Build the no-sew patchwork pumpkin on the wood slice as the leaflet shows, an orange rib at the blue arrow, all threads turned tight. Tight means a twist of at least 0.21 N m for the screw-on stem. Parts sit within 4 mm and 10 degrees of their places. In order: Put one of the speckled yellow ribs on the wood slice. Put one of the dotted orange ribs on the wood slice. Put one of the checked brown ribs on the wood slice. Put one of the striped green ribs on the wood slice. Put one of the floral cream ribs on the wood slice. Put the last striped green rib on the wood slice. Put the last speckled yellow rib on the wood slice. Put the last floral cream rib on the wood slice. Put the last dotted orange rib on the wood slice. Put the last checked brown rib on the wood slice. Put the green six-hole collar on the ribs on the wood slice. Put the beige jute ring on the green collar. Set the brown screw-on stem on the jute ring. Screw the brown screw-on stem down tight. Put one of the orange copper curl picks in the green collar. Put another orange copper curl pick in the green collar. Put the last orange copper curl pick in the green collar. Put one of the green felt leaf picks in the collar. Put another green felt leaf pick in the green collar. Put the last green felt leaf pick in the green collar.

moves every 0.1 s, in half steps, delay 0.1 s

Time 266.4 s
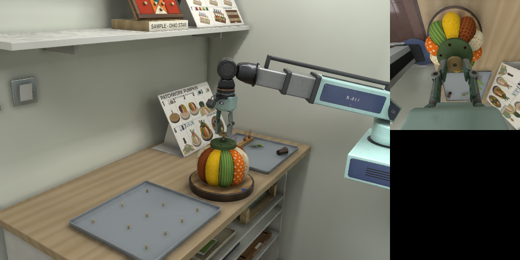C519 R528614575500600500418500557034e553562574

R500512500
R500514500
R500514500
R500512500
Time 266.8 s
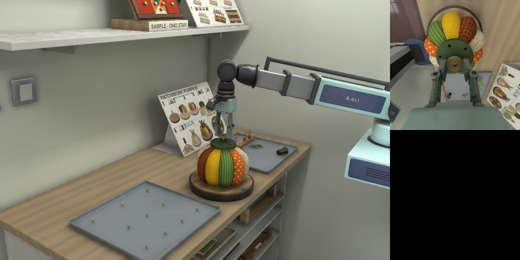C519 R528616575500600500418500557034e553563574

R500512500
R500510500
R500510500
R500506500500500500511
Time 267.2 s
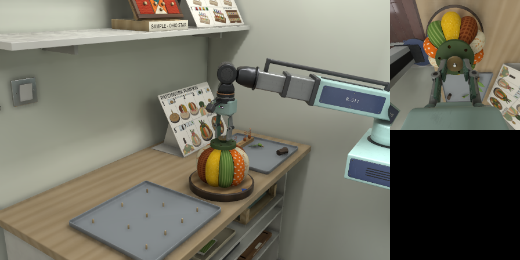C519 R528618575500600500418500557034e553565574

hold
hold
hold
hold
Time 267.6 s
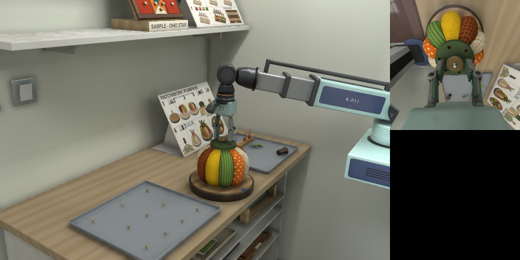C519 R528618575500600500418500557045e553565574

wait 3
R500480500
R503464503
R514466517
R529484534501502498500
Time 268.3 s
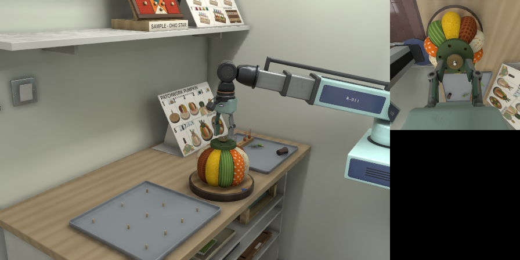C519 R528615575500600500418500557045e553564574

R553512560504504493500
R573534583508508488500
R590550601514512481500
R599558614518514476500
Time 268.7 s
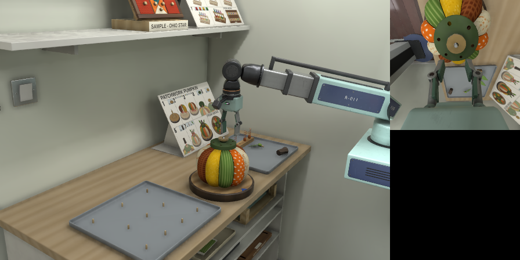C519 R537617585504600503419501559045e558564579

R604562618520516475500
R607564621523518474500
R609562622525518472500
R608562623527518473500
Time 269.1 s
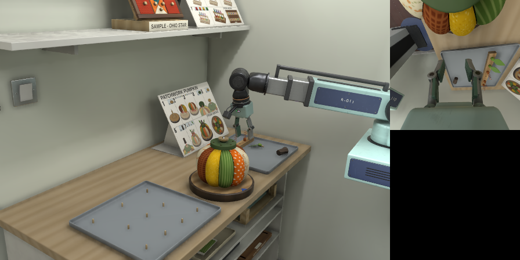C519 R553627604518598512425505566045e566573590

R608562623527518473500
R608562623529516475500
R607562623529516475500
R607562623529516475500
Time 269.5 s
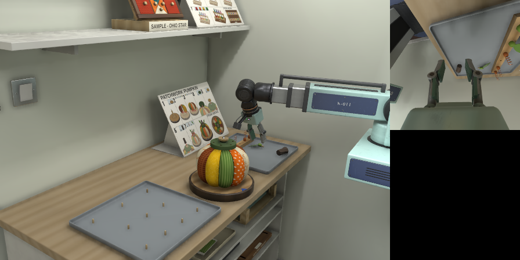C519 R570637623533592523433506574045e574584601

R607562621529516475500
R604562618528514477500
R595560605522510482500
R582560588516506488500
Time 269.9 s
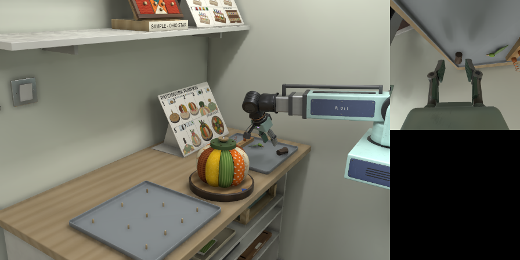C519 R587647642547582532440503580045e582596612

R562554565
R543548543
R526532525504500499500
R514518510503500499500
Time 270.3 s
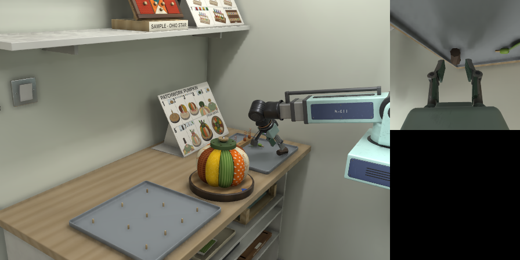C519 R597656652551579535442501581045e589605620

hold
hold
hold
R508512507
R517524514
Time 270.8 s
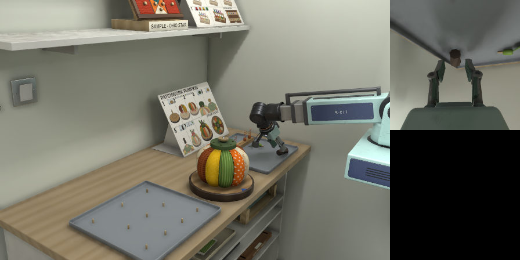C519 R598657653551578536442500581045e591607620

R522532517
R520532517
R514524510
hold
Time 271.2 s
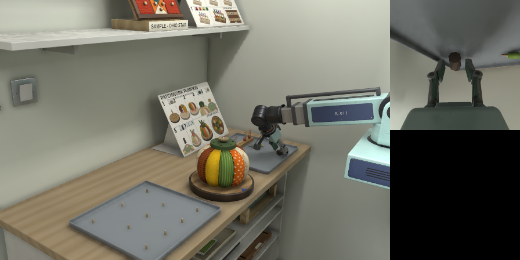C519 R601661656551578536442500581045e593611622

hold
R502502501500500500460
R502500501500500500460
R500500500500500500460
R500500500
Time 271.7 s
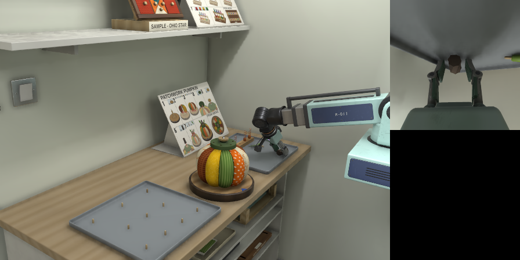C519 R602663656551578536442500581045e594612623

hold
hold
hold
R500500500500500500468
